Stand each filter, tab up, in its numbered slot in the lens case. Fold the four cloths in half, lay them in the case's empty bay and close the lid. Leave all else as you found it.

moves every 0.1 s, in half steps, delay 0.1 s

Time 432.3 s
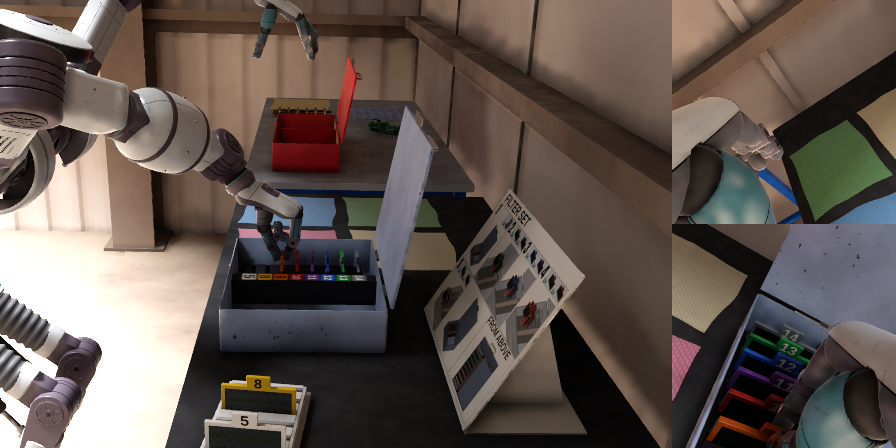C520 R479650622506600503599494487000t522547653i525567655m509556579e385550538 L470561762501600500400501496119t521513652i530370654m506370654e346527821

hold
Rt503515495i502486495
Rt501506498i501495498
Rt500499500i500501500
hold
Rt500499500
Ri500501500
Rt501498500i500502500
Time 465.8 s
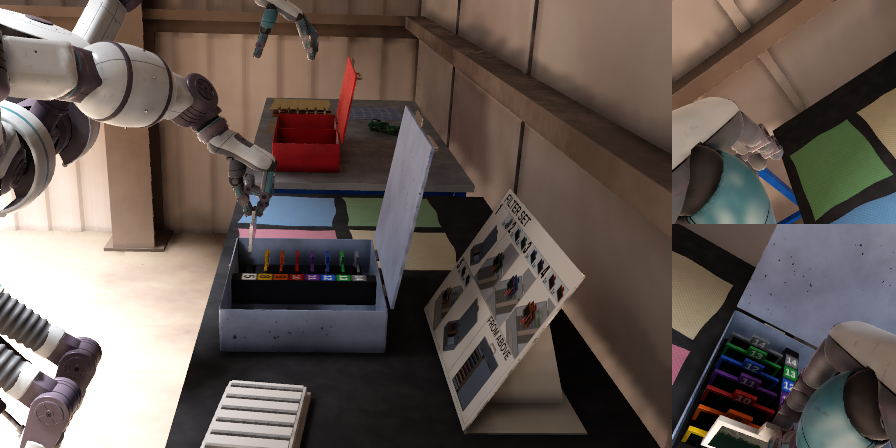C520 R464624619502600500599498485000t522548653i525568655m509555578e366541534 L470562762501600501400501496119t521513652i530370654m506370654e346527821

R499530512
R499532506
R500532502
R500532500
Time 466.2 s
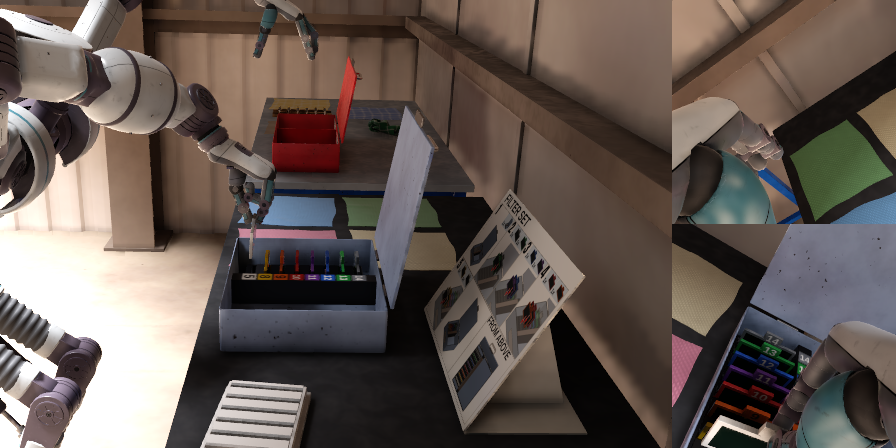C520 R464631622502600501599498486000t522548653i525568655m509555578e371541536 L470561762501600501400501496119t521513652i530370654m506370654e346527821

R500532500e513518494
R498532500
R500528500
R500522500
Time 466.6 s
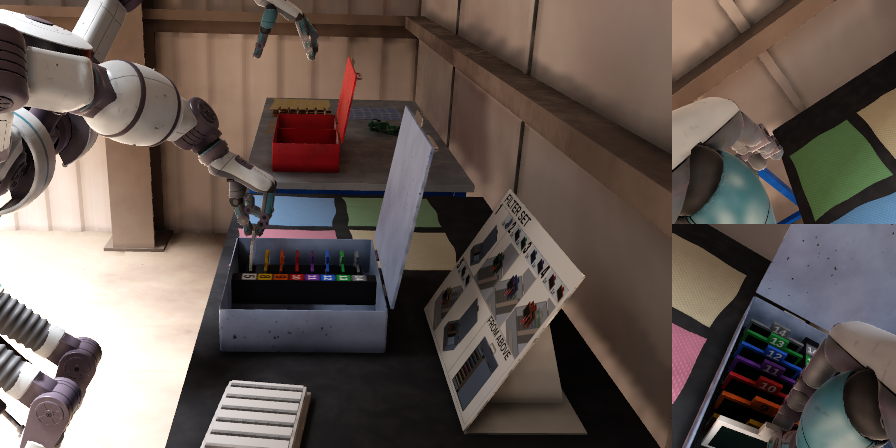C520 R464637622502600501599498486000t522548653i525568655m509555578e373544535 L470562762501600500400501496119t521513652i530370654m506370654e346528821

R500512500
hold
hold
hold
R500504500
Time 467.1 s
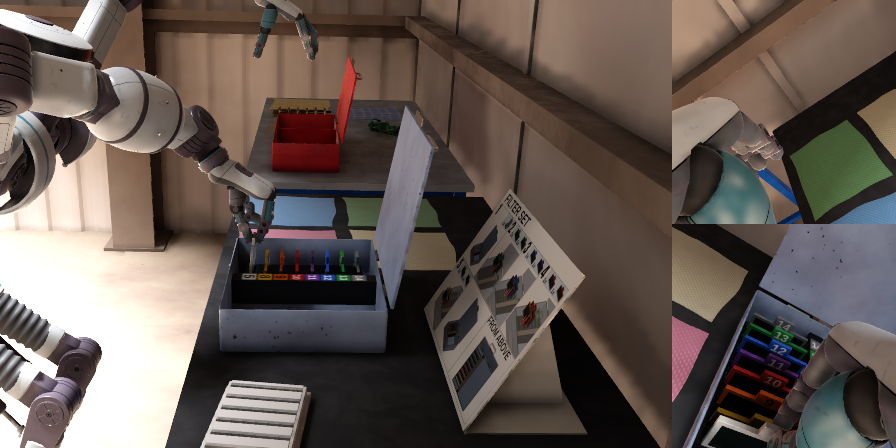C520 R464640622502600501599498486000t522548653i525568655m509555578e374545535 L470561762501600500400501496119t521513652i530370654m506370654e346528821

R498508500
R498510500500498500500
R498510500
R498510500
